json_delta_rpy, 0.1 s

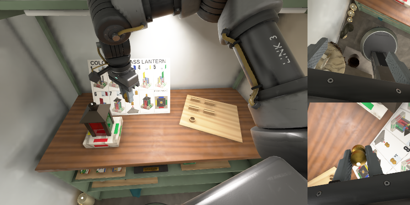R 506 -68 218, 4 -3 -100, 89 46 2, 25. L 298 271 407, 16 7 -98, -13 -99 -9, 110. Base. Head -21 44. Camera 127 -30 540, 67 -26 -69, -37 -93 0

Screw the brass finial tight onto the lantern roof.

{"right": {"position": {"x": 4.3, "y": 22.5, "z": 4.1}, "rotation": {"roll": 0.2, "pitch": 0.9, "yaw": 2.4}, "grip": 0.00}}
